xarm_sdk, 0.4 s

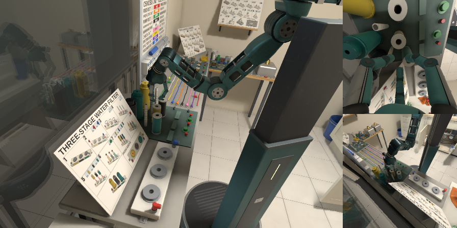R 293 422 182, 0 0 -100, -94 -34 0, 31, tips 0 -24 153, 20 12 153, -21 12 153. Base. Camera -564 664 697, 77 -30 -56, -31 -95 9
arm.set_servo_cartesian([293.0, 421.8, 181.7, 180.0, -0.1, -70.0])
arm.set_gripper_position(177)
arm.move_thumb(0.0, -23.6, 152.7)
arm.move_index(20.1, 11.6, 152.5)
arm.move_middle(-20.8, 12.0, 152.5)
base.move(0.0, 0.0, 0.0)

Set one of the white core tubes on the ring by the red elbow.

arm.set_servo_cartesian([375.1, 417.0, 177.5, 180.0, 0.3, -65.0])
arm.set_gripper_position(174)
arm.move_thumb(0.0, -23.7, 152.8)
arm.move_index(19.9, 11.5, 152.1)
arm.move_middle(-20.3, 11.5, 152.1)
base.move(0.3, 0.0, 0.0)
